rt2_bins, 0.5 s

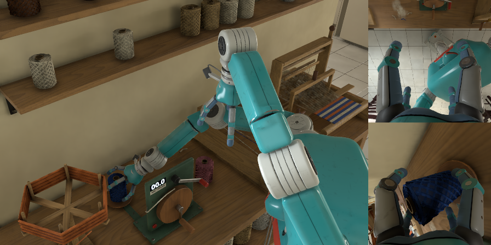R 701 -315 84, 75 14 -64, -58 61 -54, 110, tips 0 -62 123, 61 0 123, 0 61 123, -61 0 123. L 291 -2 660, 0 0 -100, 0 -100 0, 126, tips 0 73 123, 73 0 123, 0 -73 123, -73 0 123. Camera 344 786 1239, 6 -80 -59, -100 -8 1

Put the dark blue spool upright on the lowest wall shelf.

0 128 128 128 128 128 128 57 128 133 128 123 128 128 128 123 128 133 128 128 128 128 128 128 128 128 0 128 128 128 128 128 128 128 128 128 128 128 128
